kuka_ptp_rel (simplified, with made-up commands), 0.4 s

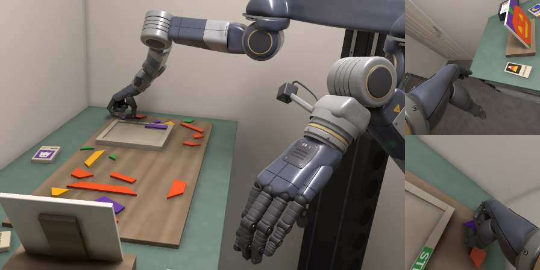R joints 54 88 123 64 -60 -53 -93, 234 -743 14, 0 0 -100, 68 -73 0, 15, tips 17 25 106, 17 68 107, 6 43 74, -10 40 66, -21 39 59. L joints 51 55 -49 105 40 -98 20, 517 277 198, 0 0 -100, -100 0 0, 96, tips 15 12 123, 21 -106 124, 4 -106 125, -13 -107 122, -28 -104 102. Torso joints 620. Base. Camera 911 596 517, -58 -73 -35, -80 60 7

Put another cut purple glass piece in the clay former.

R: PTP_REL {A1 -0.01, A2 -0.43, A3 0.03, A4 -0.45, A5 0.15, A6 0.28, A7 0.20}
R: GRIP(14.7)
R: SET_thumb({thumb_x -0.2, thumb_y 1.4, thumb_z 0.3})
R: SET_index({index_x 0.1, index_y -2.3, index_z 0.8})
R: SET_middle({middle_x 0.0, middle_y -0.3, middle_z 0.9})
R: SET_ring({ring_x 0.1, ring_y -0.3, ring_z 1.2})
